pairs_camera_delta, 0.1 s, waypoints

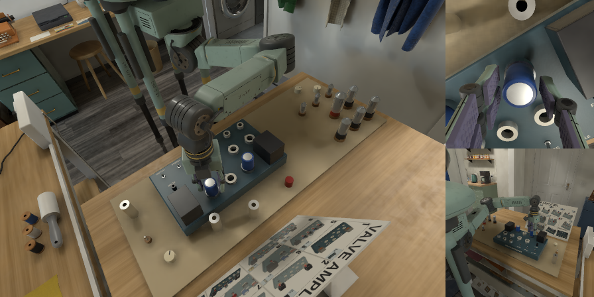R -34 94 629, 12 62 78, -99 16 2, 44. Base. Camera 655, -12 -62 -77

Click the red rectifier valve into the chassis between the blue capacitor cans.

position x=+5 y=-33 z=-26 rotation rx=-0.3 ry=-0.5 rz=-0.7 | base forward=+0 left=+0 turn_left=+0.0
